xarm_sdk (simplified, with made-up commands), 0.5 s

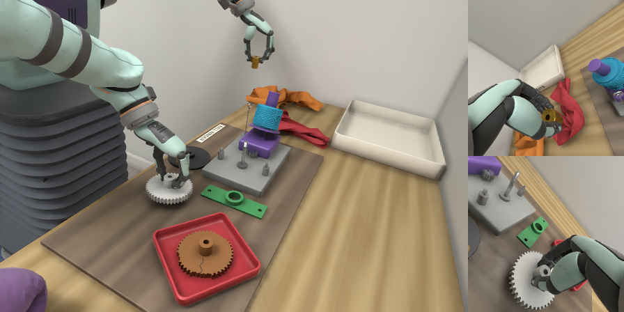R 514 -87 811, 0 1 -100, 100 4 0, 15, tips 13 24 105, 18 51 106, 4 53 105. L 493 300 972, 0 0 -100, -90 -43 0, 21, tips 12 -21 105, 18 -53 105, 3 -55 105. Base. Camera 791 -440 1141, -34 78 -52, 88 46 11
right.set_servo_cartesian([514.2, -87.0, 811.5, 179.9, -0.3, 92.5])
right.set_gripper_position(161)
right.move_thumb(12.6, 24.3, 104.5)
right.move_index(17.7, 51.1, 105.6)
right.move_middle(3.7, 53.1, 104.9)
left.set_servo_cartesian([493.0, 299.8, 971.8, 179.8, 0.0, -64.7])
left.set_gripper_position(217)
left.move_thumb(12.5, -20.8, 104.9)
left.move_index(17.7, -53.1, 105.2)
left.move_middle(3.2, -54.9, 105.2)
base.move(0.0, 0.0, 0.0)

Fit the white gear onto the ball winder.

right.set_servo_cartesian([545.8, -25.5, 876.4, 179.9, -0.3, 92.5])
right.set_gripper_position(2)
right.move_thumb(14.6, 38.3, 100.5)
right.move_index(16.7, 41.1, 101.6)
right.move_middle(3.7, 48.1, 102.9)
left.set_servo_cartesian([492.7, 300.0, 972.2, 179.8, -0.1, -64.7])
left.set_gripper_position(64)
left.move_thumb(13.7, -35.6, 101.0)
left.move_index(17.1, -44.8, 102.5)
left.move_middle(3.1, -50.0, 103.6)
